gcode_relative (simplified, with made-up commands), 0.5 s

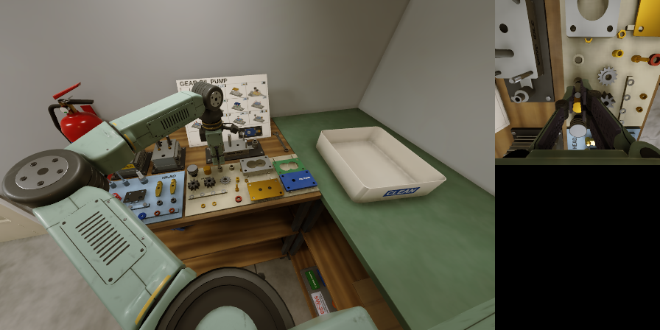R 727 -46 73, 0 0 -100, -100 6 0, 10. Camera 235 -23 511, 68 -20 -70, -28 -96 0

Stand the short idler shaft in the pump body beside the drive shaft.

G91 G1 X48.5 Y-46.6 Z54.2 A0.0 B0.0 C0.0 S8.4
